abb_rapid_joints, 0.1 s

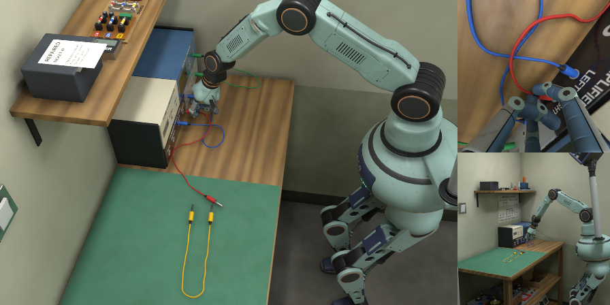R joints 30 50 85 27 20 -37, 559 -315 33, 34 -9 -94, 90 -25 35, 15, tips 0 29 102, 9 1 142, -8 1 143. Torso joints 278. Base. Camera 537 906 1211, -4 -66 -75, -100 9 -2
MoveAbsJ [30.1,50.1,85.1,26.7,20.0,-37.3], vmax, fine, tool0;
g_MoveTo 14.6;
Set_thumb [0.0,28.7,101.8];
Set_index [8.8,1.0,142.3];
Set_middle [-8.3,1.0,142.5];
Set_torso [278.1];
Set_base [0.0,0.0,0.0];

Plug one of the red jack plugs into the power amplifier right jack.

MoveAbsJ [29.9,50.9,82.9,24.8,21.2,-35.1], vmax, fine, tool0;
g_MoveTo 19.0;
Set_thumb [0.0,28.6,101.9];
Set_index [-11.2,-3.1,129.4];
Set_middle [11.7,-4.0,129.5];
